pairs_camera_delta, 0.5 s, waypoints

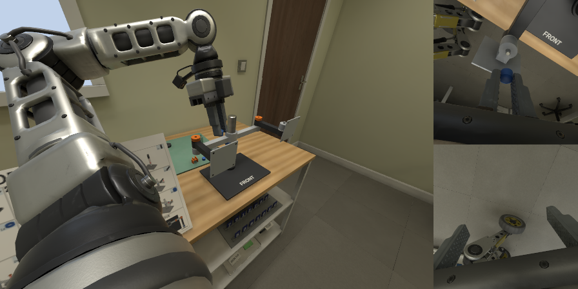R 336 672 -150, 0 87 50, -42 45 -79, 110. L 9 -39 370, 21 91 35, 59 -40 70, 17. Base. Head 55 30. Camera 1225, 0 -87 -50

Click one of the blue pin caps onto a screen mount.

L: position x=-6 y=+26 z=+19 rotation rx=+0.1 ry=-0.1 rz=+0.1 grip=-17
